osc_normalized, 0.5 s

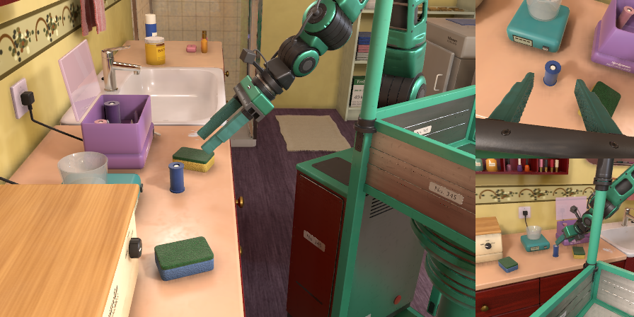R 329 496 122, 30 67 -68, 92 -38 3, 66. Camera -490 962 530, 75 -50 -43, -55 -83 2

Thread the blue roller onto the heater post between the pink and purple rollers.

[0.007, 0.107, -0.077, 0.027, 0.022, 0.033, -0.04]
